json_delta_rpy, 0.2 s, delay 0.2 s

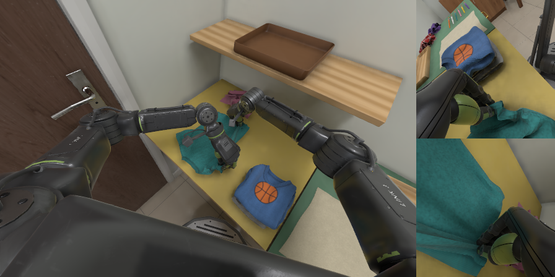R 600 0 27, 12 -35 -93, 52 82 -24, 0, tips 14 40 125, 21 50 126, 4 48 126, -12 47 122, -28 49 109. L 359 25 48, -1 -1 -100, 48 88 -1, 0, tips 15 -39 126, 22 -52 126, 4 -52 126, -12 -47 122, -28 -49 109. Base. Head 14 55. Camera 93 19 602, 55 14 -82, 25 -97 0

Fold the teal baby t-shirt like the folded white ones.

{"left": {"position": {"x": 5.9, "y": 11.5, "z": 1.0}}}
